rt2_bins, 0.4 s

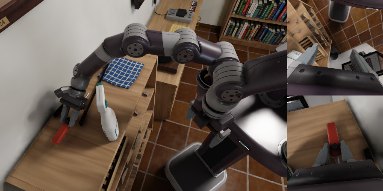R 651 -403 356, 65 36 -67, 54 -84 7, 33. L 286 -34 535, 0 0 -100, 0 100 0, 94. Camera 553 68 1032, -30 -50 -82, -85 53 -1

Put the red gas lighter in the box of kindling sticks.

0 78 117 146 117 144 125 188 128 128 128 128 128 128 0
